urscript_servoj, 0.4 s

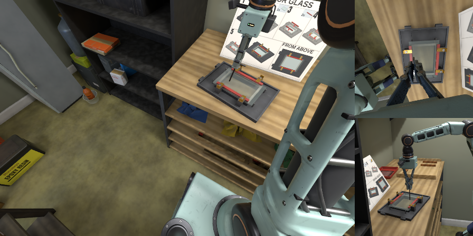R joints -35 22 -15 82 6 77 -70, 498 211 1039, 0 0 -100, 100 -1 0, 4. Torso joints 271. Base. Head 30 58. Camera -20 170 1392, 46 27 -85, 51 -86 0
servoj([-0.6088, 0.3910, -0.2577, 1.4226, 0.1022, 1.3447, -1.2131])
rq_move(248)
set_torso([0.271])
set_base([0.000, 0.000, 0.0000])
set_head([0.5298, 1.0136])

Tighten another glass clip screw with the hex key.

servoj([-0.5382, 0.3559, -0.0817, 1.4605, 0.0348, 1.3328, -1.9455])
rq_move(254)
